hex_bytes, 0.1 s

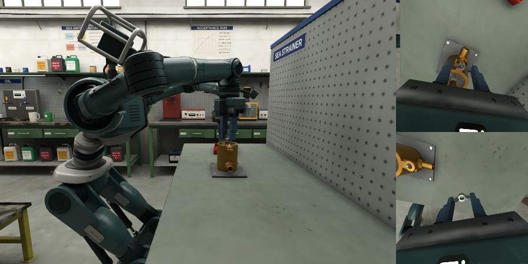R 98 119 680, 0 100 -1, 46 0 -89, 37. L 128 172 953, 1 100 1, 98 -1 18, 45. Base. Camera 315, 0 16 99, 100 0 0

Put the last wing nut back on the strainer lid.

800800800800800800C308008008008008008008EF800800800
